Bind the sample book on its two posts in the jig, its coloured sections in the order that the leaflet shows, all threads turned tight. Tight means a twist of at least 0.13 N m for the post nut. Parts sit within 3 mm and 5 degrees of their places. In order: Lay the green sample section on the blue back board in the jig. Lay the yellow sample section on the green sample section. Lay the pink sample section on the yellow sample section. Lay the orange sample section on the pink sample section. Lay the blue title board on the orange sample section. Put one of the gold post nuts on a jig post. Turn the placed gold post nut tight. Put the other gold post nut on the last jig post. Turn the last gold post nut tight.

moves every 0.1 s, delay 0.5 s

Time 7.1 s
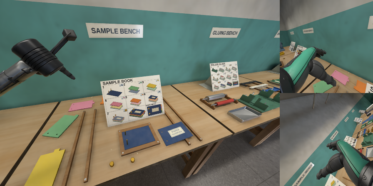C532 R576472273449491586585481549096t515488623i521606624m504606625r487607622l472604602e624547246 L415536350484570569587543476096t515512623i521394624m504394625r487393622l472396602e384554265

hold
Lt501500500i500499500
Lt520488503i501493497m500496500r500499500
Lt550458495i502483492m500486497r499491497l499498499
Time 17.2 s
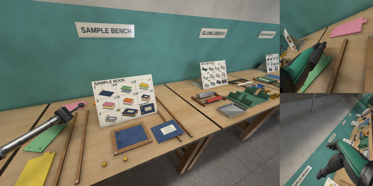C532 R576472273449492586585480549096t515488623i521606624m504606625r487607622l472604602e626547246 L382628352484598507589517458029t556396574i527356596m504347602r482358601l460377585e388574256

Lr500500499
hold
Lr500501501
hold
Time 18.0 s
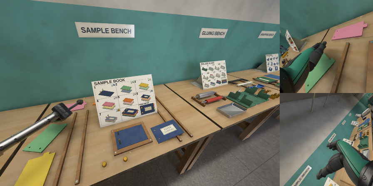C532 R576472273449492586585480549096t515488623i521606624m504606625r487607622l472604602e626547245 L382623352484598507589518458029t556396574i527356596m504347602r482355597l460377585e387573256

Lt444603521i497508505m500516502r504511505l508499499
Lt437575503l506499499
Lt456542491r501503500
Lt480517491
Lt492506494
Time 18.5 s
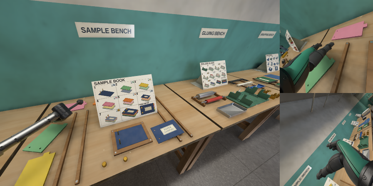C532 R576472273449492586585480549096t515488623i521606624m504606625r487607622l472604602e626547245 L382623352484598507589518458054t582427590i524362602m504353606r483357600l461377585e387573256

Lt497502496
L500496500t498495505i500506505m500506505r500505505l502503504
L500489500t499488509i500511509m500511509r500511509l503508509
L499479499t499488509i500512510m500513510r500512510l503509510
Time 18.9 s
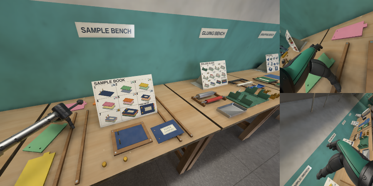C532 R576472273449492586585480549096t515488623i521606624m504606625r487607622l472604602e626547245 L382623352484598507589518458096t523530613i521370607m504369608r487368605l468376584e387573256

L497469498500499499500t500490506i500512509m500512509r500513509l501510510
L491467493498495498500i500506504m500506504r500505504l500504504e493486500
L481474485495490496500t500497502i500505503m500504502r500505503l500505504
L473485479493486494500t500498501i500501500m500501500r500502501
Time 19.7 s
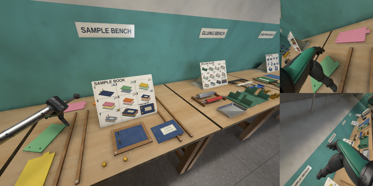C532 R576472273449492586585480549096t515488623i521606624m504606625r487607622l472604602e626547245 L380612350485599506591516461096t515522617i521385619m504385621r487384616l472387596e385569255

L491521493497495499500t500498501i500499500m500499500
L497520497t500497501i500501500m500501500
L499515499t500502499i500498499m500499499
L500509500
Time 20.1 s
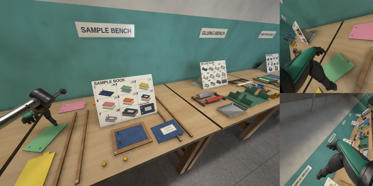C532 R576472273449492586585480549096t515488623i521606624m504606625r487607622l472604602e626547245 L369609341494600494598505480096t515522617i521388620m504387621r488386617l472389598e383566254

L500505500
L500503500
hold
hold
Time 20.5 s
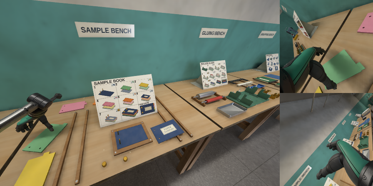C532 R576472273449492586585480549096t515488623i521606624m504606625r487607622l472604602e626547245 L364617337497599488599502490096t515519619i521388621m504387622r488386617l472389598e384568254

hold
L501500500
L501503500
L501505500
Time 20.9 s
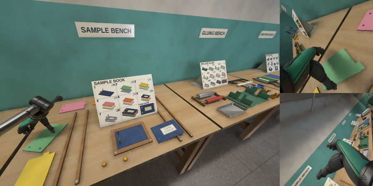C532 R576472273449492586585480549096t515488623i521606624m504606625r487607622l472604602e626547245 L364619337497599488599502489096t515519619i521387620m504387621r488386617l472389598e384569254

L501506500
L502505500
L502505500
L502505500499500501500
L501506500
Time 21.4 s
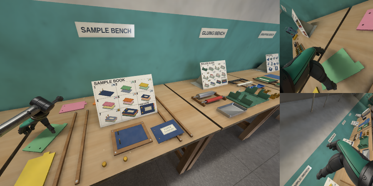C532 R576472273449492586585480549096t515488623i521606624m504606625r487607622l472604602e626547245 L364620337497599488599502489096t515519619i521387620m504387621r488386617l472389598e384569254

L501506500
L501506499
L502505499
L502505500
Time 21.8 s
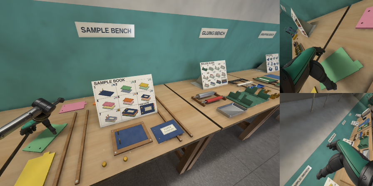C532 R576472273449492586585480549096t515488623i521606624m504606625r487607622l472604602e626547245 L365623337497599488599502489096t515519619i521387620m504387621r488386617l472389598e385570254

L501506500
L500506500
L500506500
L500505500
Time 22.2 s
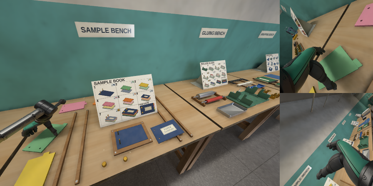C532 R576472273449492586585480549096t515488623i521606624m504606625r487607622l472604602e626547245 L365625337496599488599503489096t515519619i521387620m504387621r488386617l472389598e385571255

L500505500
L500505500
L500506500
L500506499
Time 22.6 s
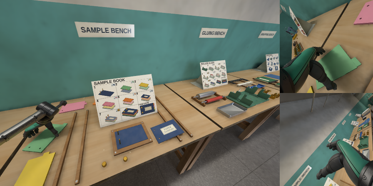C532 R576472273449492586585480549096t515488623i521606624m504606625r487607622l472604602e626547245 L366628337496599487599503489096t515519619i521387620m504387621r488386617l472389598e386572255

L500506499e500498500
L500500500
L501499500
hold
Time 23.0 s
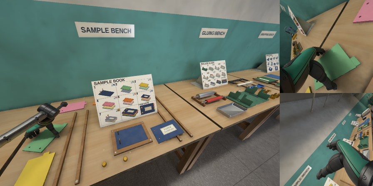C532 R576472273449492586585480549096t515488623i521606624m504606625r487607622l472604602e626547245 L366630337496599488599503489096t515519619i521387620m504387621r488386617l472389598e386572255

Lt501499500
hold
hold
Lt500504499i500509503m500509503e501504499
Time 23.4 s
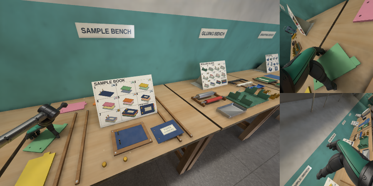C532 R576472273449492586585480549096t515488623i521606624m504606625r487607622l472604602e626547246 L366631337497599488599502489096t515520619i521387620m504387621r488386617l472389598e386572256

Li501512504m500513502
Li502512504m499512502
Lt500498501i500505502m500501502
Lt501488505i499505502m500498501
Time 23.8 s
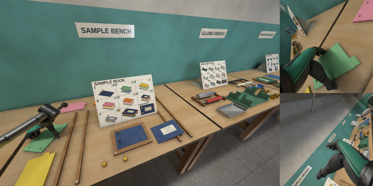C532 R576472273449492586585480549096t515488623i521606624m504606625r487607622l472604602e626547246 L366631337496599488599503489096t515519619i521387620m504387621r488386617l472389598e386572255

Lt501489504i499505502m500497501
Lt502485505i499505502m500496501
Lt503475506i500508501m500510501
Lt502476506i500511502m500513501
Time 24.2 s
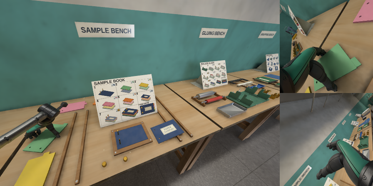C532 R576472273449492586585480549096t515488623i521606624m504606625r487607622l472604602e626547245 L365630337495599488599503489096t515523618i522396623m504398623r488386617l472389598e386573255

Lt501476505m500512501
Lt500476505i500512502m500507501
Lt499475505
Lt498475505
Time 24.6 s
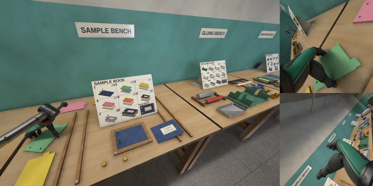C532 R576472273449492586585480549096t515488623i521606624m504606625r487607622l472604602e626547246 L366630337496599488599503489096t515515621i521397624m504393625r488386617l472389598e386573255

L499502499
L499500499t497475504
L499498499
L499496499
L500492500
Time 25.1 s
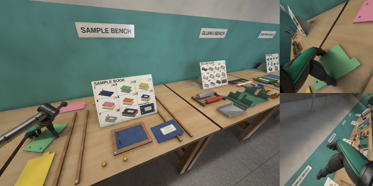C532 R576472273449492586585480549096t515488623i521606624m504606625r487607622l472604602e626547246 L366630337496599488599502489096t515513623i521398624m503397625r488386617l472389598e386573255

L500488500
L501484500
L500481500
L500478500
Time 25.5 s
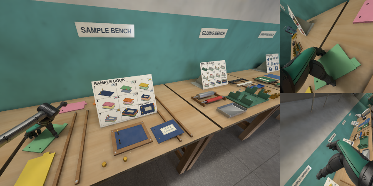C532 R576472273449492586585480549096t515488623i521606624m504606625r487607622l472604602e626547245 L366629337497599488599502490096t513511623i521397624m504396625r488386617l472389598e386572255

L500478500
L500483500
L500488500
L500494500
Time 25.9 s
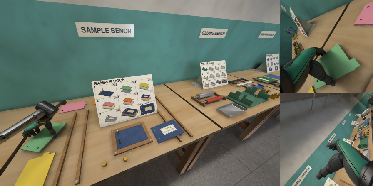C532 R576472273449492586585480549096t515488623i521606624m504606625r487607622l472604602e626547245 L366625337496599488599503489096t512511623i521397624m504396625r488386617l472389598e385571255

L500497500
hold
hold
L501492499
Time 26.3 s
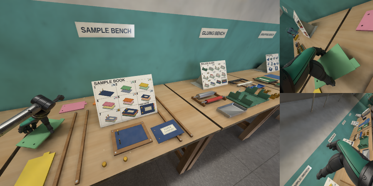C532 R576472273449492586585480549096t515488623i521606624m504606625r487607622l472604602e626547245 L366617337496599488599503489096t512511623i521397624m504396625r488386617l472389598e384569255

L504485496500501500500
L514482488500504500500
L525486480500508499500
L535491472500511499500
L541494467501513498500e484487470
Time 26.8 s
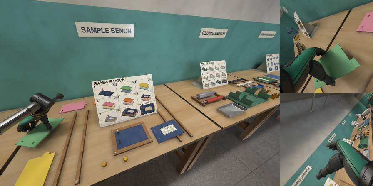C532 R576472273449492586585480549096t515488623i521606624m504606625r487607622l472604602e626547245 L366615337496599488599503489096t512511623i521397624m504396625r488386617l472389598e384569255

L546497466500514498500
L549498469500514498500
L552498477500514498500
L554498484500515498500
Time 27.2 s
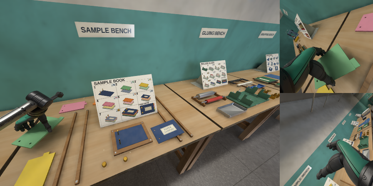C532 R576472273449492586585480549096t515488623i521606624m504606625r487607622l472604602e626547245 L371610332495599488599503484096t512511623i521396624m504396625r488386617l472389598e381567250

L557499494500515498500
L557499502500515498500
L557499509500514498500e517520529
L556499512500514499500
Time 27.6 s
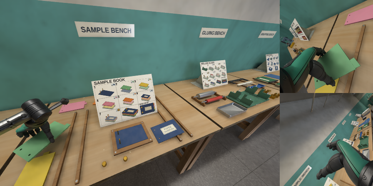C532 R576472273449492586585480549096t515488623i521606624m504606625r487607622l472604602e626546245 L389607319495599491594502465096t512511623i521396624m504396625r488386617l472389598e376562239

L555498514500514499500
L555498514501514499500
L555498513501513499500
L555498513501513499500
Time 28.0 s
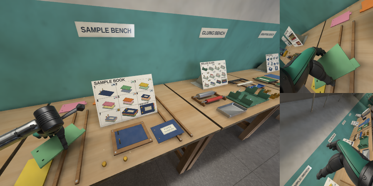C532 R576472273449492586585480549096t515488623i521606624m504606625r487607622l472604602e626546245 L412607316495600493584500446096t512511623i521396624m504396625r488386617l472389598e378567242

L555498514501514499500e530507530
L555498514501514499500e531503529
L555498513501514499500e533503527
L554499512501513499500e534503524
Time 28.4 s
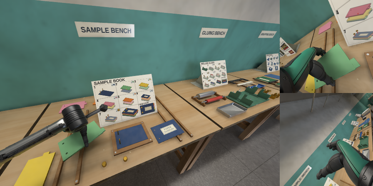C532 R576472273449492586585480549096t515488623i521606624m504606625r487607622l472604602e626547245 L435606321495600494572500430096t512511623i521396624m504396625r488386617l472389598e388575256

L548500512501512499500e530501520
L541501510501510499500e526500515
L530504507500507499500e519501510
L520505505501505499500
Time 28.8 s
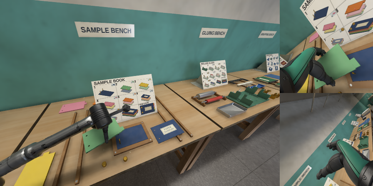C532 R576472273449492586585480548096t515488623i521606624m504606625r487607622l472604602e626547245 L458606326495600496557500418096t512511623i521396624m504396625r488386617l472389598e402579269

L509506502
L503505501
L500503500
hold
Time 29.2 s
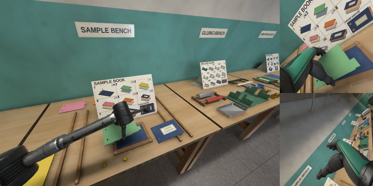C532 R576472273449492586585480548096t515488623i521606624m504606625r487607622l472604602e626547245 L479606331495600498542500409096t512511623i521396624m504396625r488386617l472389598e415579278

hold
hold
hold
hold
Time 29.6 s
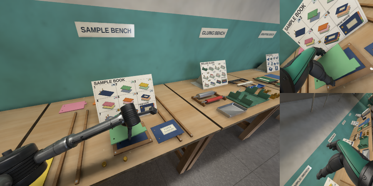C532 R576472273449492586585480549096t515488623i521606624m504606625r487607622l472604602e626547245 L484608332495600499537501407096t512511623i521396624m504396625r488386617l472389598e418580279

L500500500
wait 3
L503501502499501500500
L506503505
L508504508
L508504508
L507504506499500499500
L505504503
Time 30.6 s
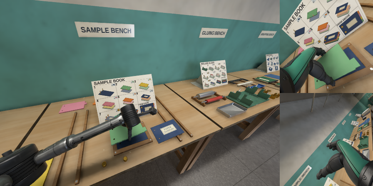C532 R576472273449492586585480549096t515488623i521606624m504606625r487607622l472604602e626547245 L484609332495600499538501407096t512511623i521396624m504396625r488386617l472389598e418580279

L502504502
L501504500
L500503500
L500502500
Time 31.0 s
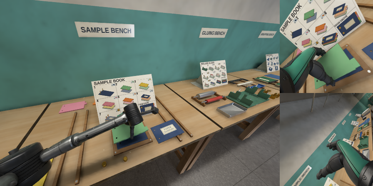C532 R576472273449492586585480549096t515488623i521606624m504606625r487607622l472604602e626547245 L487611335495600498537500407096t512511623i521396624m504396625r488386617l472389598e421580280

L500502500
L500502500
hold
L501500501
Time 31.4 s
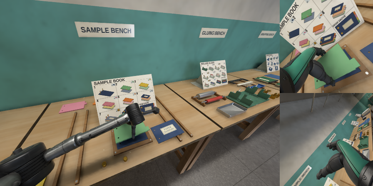C532 R576472273449492586585480549096t515488623i521606624m504606625r487607622l472604602e626547245 L489613336496600497537498407096t512511623i521396624m504396625r488386617l472389598e423581280

L502500500
hold
hold
L499500500
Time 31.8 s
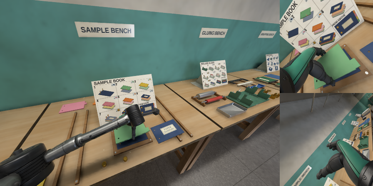C532 R576472273449492586585480549096t515488623i521606624m504606625r487607622l472604602e626547245 L489614336496600497537498407096t512511623i521396624m504396625r488386617l472389598e423581280

hold
L499500500
hold
hold
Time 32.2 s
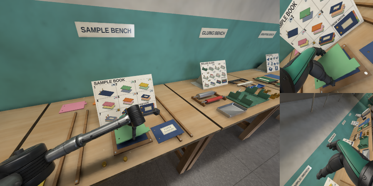C532 R576472273449492586585480549096t515488623i521606624m504606625r487607622l472604602e626547245 L489614336496600497537499407096t512511623i521396624m504396625r488386617l472389598e423581280

hold
L500501500500500501500
L501503500500500502500
L501505500499500503500
L501506500499500504500
L501508500499500503500
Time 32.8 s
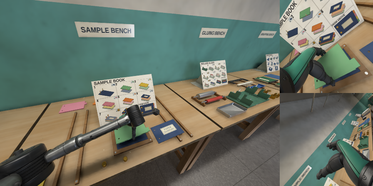C532 R576472273449492586585480549096t515488623i521606624m504606625r487607622l472604602e626547245 L489614336496600497537499407096t512511623i521396624m504396625r488386617l472389598e423581280

L501509500499500502500
L500509499
L500510499500500501500
L500510500
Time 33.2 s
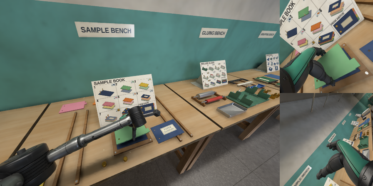C532 R576472273449492586585480549096t515488623i521606624m504606625r487607622l472604602e626547245 L489616336493600496537499407096t512511623i521396624m504396625r488386617l472389598e424581280

L501510500
L500510500500500501500
L500509500e500499500
L500507500500500501500
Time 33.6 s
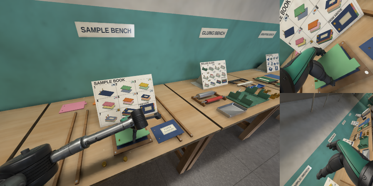C532 R576472273449492586585480549096t515488623i521606624m504606625r487607622l472604602e626547245 L489620336490599495537499407096t512511623i521396624m504396625r488386617l472389598e426582280

L500504500499500502500
hold
L500501500
hold
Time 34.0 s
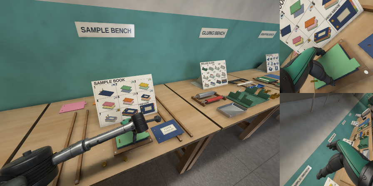C532 R576472273449492586585480549096t515488623i521606624m504606625r487607622l472604602e626547245 L489625336489599495537500407096t512511623i521396624m504396625r488386617l472389598e426584279

L500501500
hold
hold
L500501500t500489503i500506502m500504501
